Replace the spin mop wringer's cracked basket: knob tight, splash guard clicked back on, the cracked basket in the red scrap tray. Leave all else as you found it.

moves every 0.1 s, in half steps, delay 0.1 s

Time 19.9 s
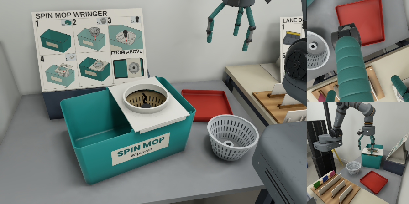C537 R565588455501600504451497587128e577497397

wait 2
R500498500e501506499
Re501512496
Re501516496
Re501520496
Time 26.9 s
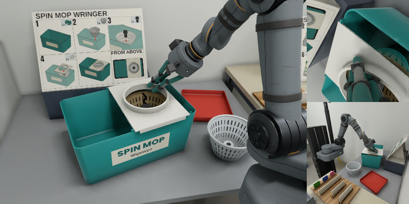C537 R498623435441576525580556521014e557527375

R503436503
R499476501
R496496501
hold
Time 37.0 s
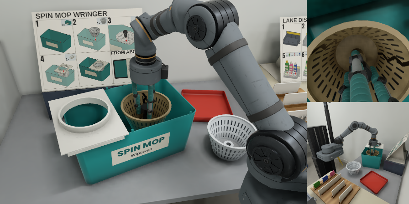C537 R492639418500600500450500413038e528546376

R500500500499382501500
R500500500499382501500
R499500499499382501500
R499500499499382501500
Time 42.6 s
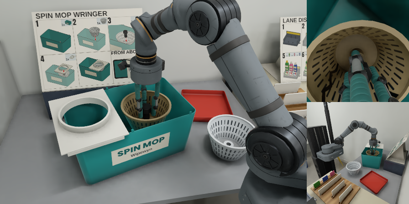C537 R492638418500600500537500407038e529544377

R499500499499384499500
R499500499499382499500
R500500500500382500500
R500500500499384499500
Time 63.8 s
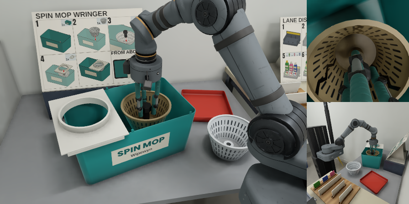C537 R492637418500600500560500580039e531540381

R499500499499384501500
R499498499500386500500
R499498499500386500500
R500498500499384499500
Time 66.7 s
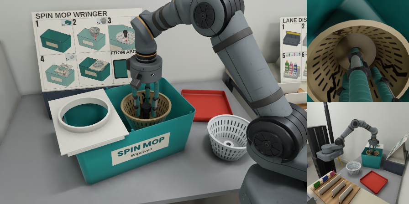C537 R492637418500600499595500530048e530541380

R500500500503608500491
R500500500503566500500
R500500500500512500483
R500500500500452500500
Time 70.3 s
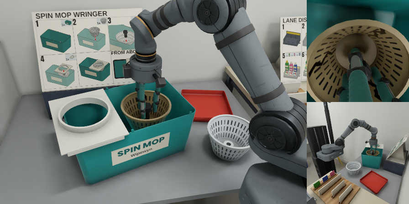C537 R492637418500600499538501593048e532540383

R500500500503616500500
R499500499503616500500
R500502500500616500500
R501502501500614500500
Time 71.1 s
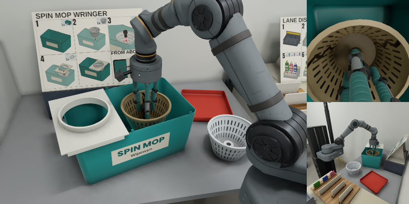C537 R492637418500600500592500460040e530541379

R500500500500406500500
R500500500500388500500
R500500500499384501500
R500500500499386501500
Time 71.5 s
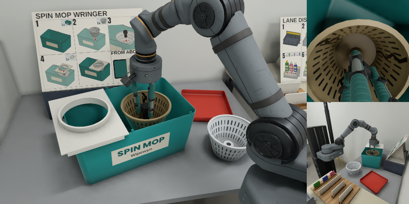C537 R492637418500600500599500516039e531540380

R500498500497386500500e503500506
R499498499499384499500
R499500499500386500500
R499500499499384501500
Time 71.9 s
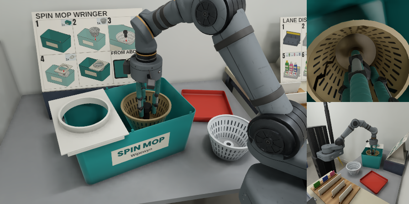C537 R492637418500600500551500586039e532540381

R501498499497386500500
R500498497499386499500
R500500497500384500500
R501500499499384501500
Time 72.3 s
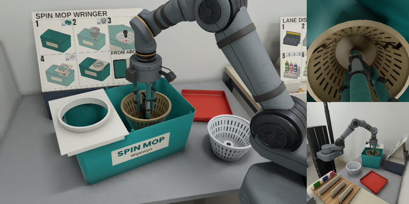C537 R492637418500600500467500594038e533539383

R501498501497384500500
R500498500499386499500
R500500500500394500500
R500500500500434500500
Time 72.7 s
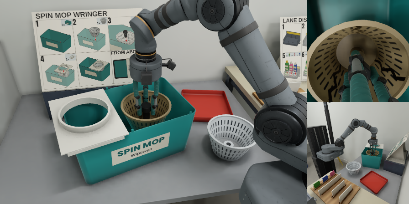C537 R492636418500600500406500534038e535539385

R501498501500478500500
R499500501
R500500500500500500500
R500500500
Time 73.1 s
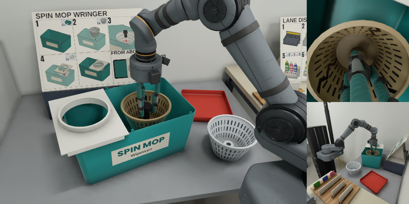C537 R492636418500600500400500506038e535539386

R500500500500500500505
hold
R500500500500510500510
R500500500500552500509
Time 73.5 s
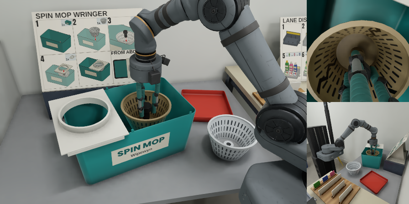C537 R492636418500600500400500506038e535539386

R500500500500594500500
R500500500500612500500e490498487
R499500499500614500500
R499500499501614499500
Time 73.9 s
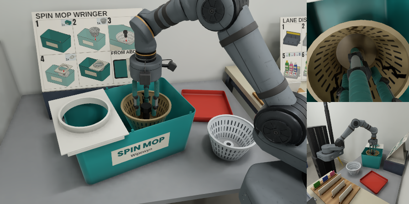C537 R492636418500600500420500560048e534539385

R501502501501616499500
R501502501501616501500
R499500499501614501500
R499500499501614499500
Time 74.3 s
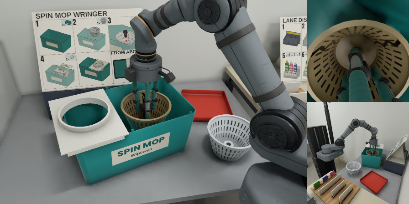C537 R492637418500600500495500600048e533539383

R500500500501616499500
R500500500500616500500
R500500500500614500500
R500502500500616500500
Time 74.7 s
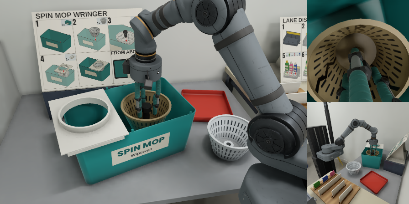C537 R492637418500600500573500568048e531540381

R500502500501616499500
R500500500501616499500e493508484
R500500500503606500491
R500500500501564501500
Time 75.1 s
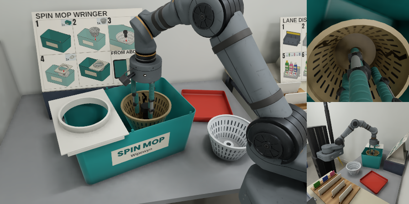C537 R492637418500600500599500487048e530541379

R500500500500514500483
R501500501500454500500
R500500500500406500500
R499500499500386500500
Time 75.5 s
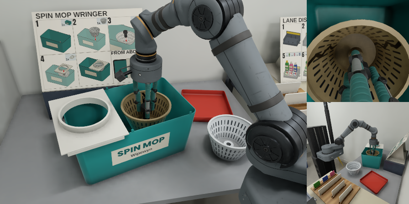C537 R492637418500600500596500473039e530541379

R500500500500384500500
R500498500500384500500
R500498500497384500500
R500498500497384500500
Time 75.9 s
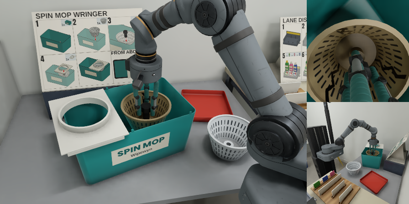C537 R492637418500600501582500557038e531540380

R500500500500386500500
R499500499500384500500
R500498497499386499500e501500504
R500498500497386500500
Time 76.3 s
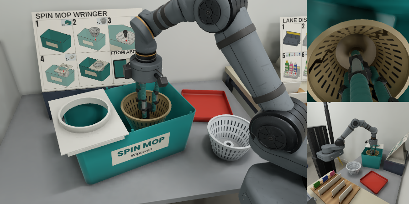C537 R492637418500600501509499600038e533539383

R499500499499384501500
R500500500500384500500
R500498497500384500500
R499498499500386500500
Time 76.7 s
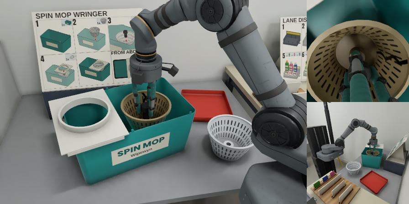C537 R492636418500600500430500571038e534539384

R500500500497394500500
R500500500497432500500
hold
hold
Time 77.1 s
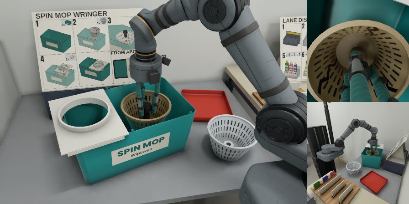C537 R492636418500600500400500507038e535539386

hold
R499500499500502500506
R499500499500510500510
R500500500500550500509
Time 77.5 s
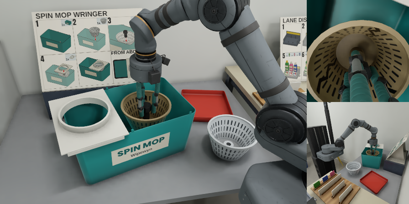C537 R492636418500600500400500506038e535539386

R501500501500592500500
R501500501500612500500e490498487
R500500500500616500500
R500500497501616499500
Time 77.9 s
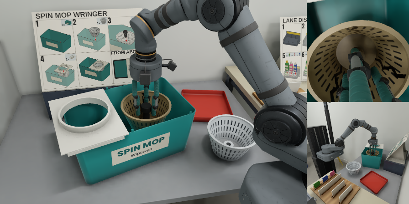C537 R492636418500600500420500560047e534539385

R501502501501616499500
R501502501500614500500
R500500500500614500500
R499500499501616499500
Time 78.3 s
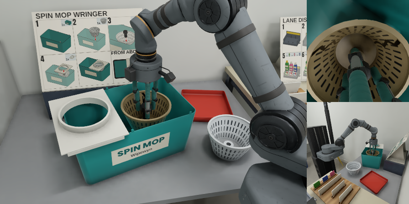C537 R492637418500600499495501600047e533539383

R499500499501616499500
R500500500503614500500
R501500501501614501500
R500500500500616500500
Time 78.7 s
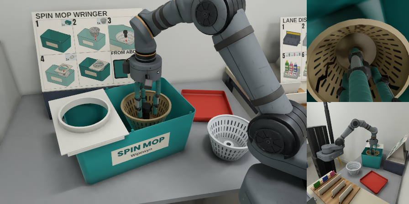C537 R492637418500600500573500568047e531540381

R500500500500616500500
R500502500501616499500
R500502500501606499491
R500500500500566500500e493508490
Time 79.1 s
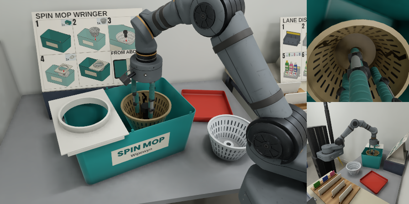C537 R492637418500600500599500487047e530541380

R500500500500514500485
R499500499500452500500
R500500500500406500500
R500500500500388500500
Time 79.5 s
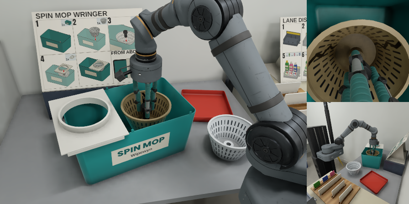C537 R492637418500600500597500474038e530541379

R500498500500384500490
R500498500499384501500
R500500500497384500500
R499500499497384500500
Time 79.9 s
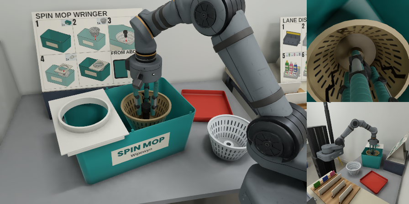C537 R492636418500600500576500565038e531540381

R499498499500386500500
R500498497499386501500
R500498497497386500500
R500500500497384500500
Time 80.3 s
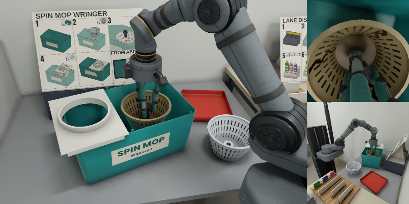C537 R492636418500600501510499600038e533539382

R499500499500384500500
R500498497500384500500
R500498497500384500500
R500500500497386500500e503502506
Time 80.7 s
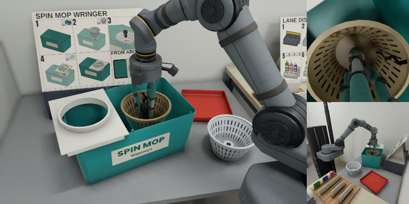C537 R492636418500600501430499571038e534539384

R500500500497394500500
R499500499500434500500
R501498499500476500500
R501498499
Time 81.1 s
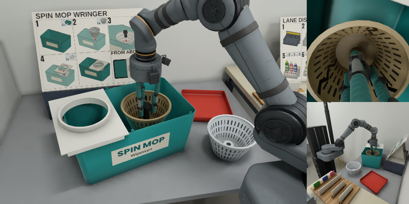C537 R492636418500600500400500507038e535539385

hold
R501496499500504500500
R501474499500520500500
R500446500500538500500
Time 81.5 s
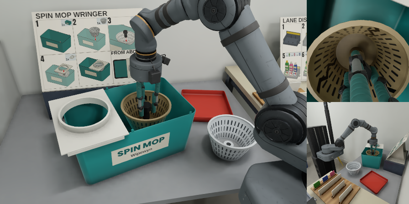C537 R492636418500600500400500507038e535539385

R499422499500556500500
R496414496499568499500
R489424486500574497500
R479442473500576497500
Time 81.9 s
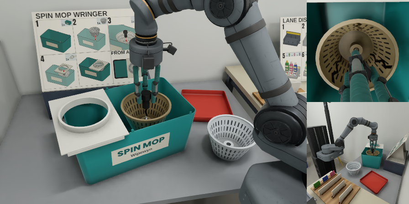C537 R492621417499600500410500544038e538536382

R468464456500574500500
R461482446500574500500
R458492440501574499500
R455494437501572499500
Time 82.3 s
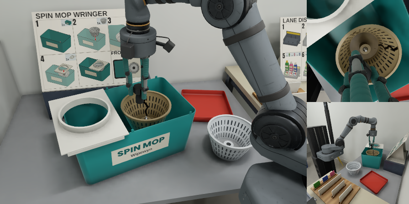C537 R486612408500600500448500586038e534535376

R455496435500572500500
R457496436500574503500
R457494439500574503500
R457494439500572500500
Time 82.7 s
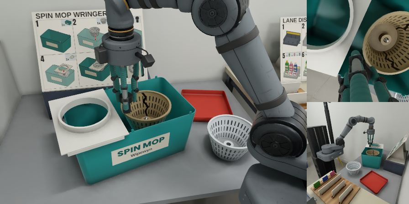C537 R477611394500600500502500600038e528535367

R462500445500564500500e468510459
R469508454500552500500e475508463
R479516470501534501500e485504479
R490524487501518501500
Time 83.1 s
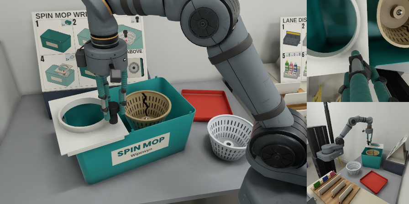C537 R469611382500600499548500588038e522537358

R496528496
R499526499499502501500
R499516499
hold
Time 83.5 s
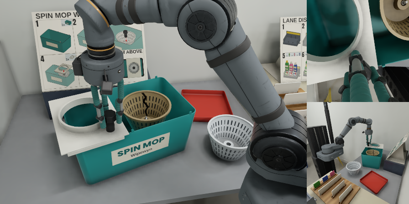C537 R467616380499600500555500584038e521537357

hold
R499502501500498500500
hold
hold
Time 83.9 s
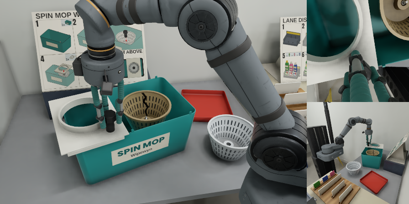C537 R467616380499600500555500584038e521537357

hold
R500500500
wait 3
R500500500500500500516
hold
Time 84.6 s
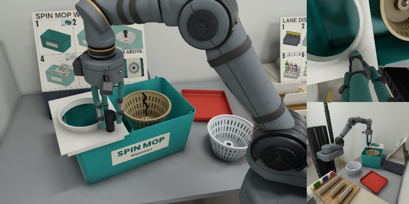C537 R467616380499600500554500584038e522537357

hold
hold
hold
hold
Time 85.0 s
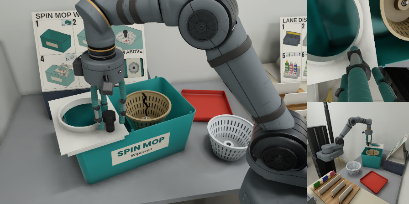C537 R467616380499600500554500584054e522537357

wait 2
R500474500499504499500
R504450504497510500500
R520448531491528508500
R536458560486548514500
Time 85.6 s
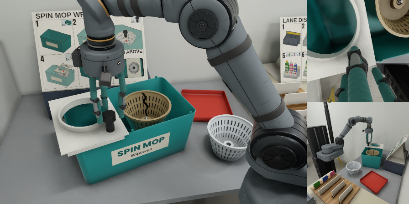C537 R468609381498600499559502581054e522537358

R552476584480562517500
R554494592477566520500
R554502595476568521500
R557502595477568520500
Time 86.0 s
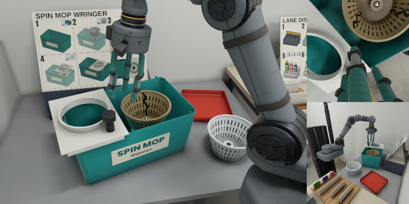C537 R478605399482598488587522544054e534533368

R557508595476568518500
R554516592473568518495
R552528592470566518500
R550536588467564518489
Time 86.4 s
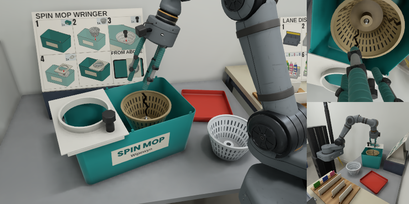C537 R489607420461591483592537490051e546532381

R547546582465562515500
R543552575465558515493
R533546560470546512500e531540557
R525536543477534508500
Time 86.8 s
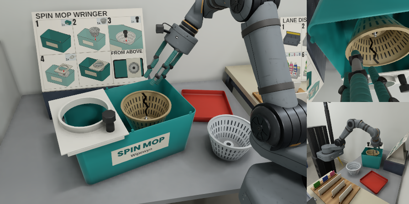C537 R499617438443580481572537441039e555539397

R511520520489518506500
hold
hold
hold
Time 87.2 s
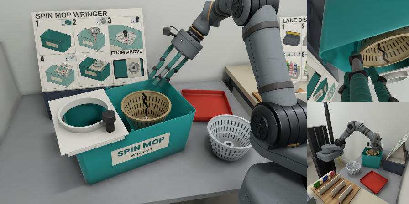C537 R501621442438577481563534431039e559543403

hold
hold
R489522497
R479544496
